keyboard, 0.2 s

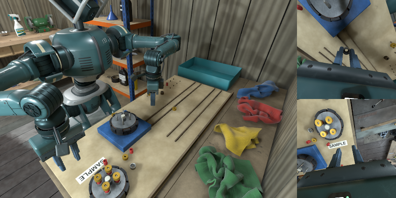R -230 402 284, -1 100 0, -65 -1 -76, 34. L 16 432 621, 0 100 1, 5 -1 100, 20. Base. Camera 567, -1 56 83, 100 1 0

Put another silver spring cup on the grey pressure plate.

L> a47 r5 s30 q4 x20
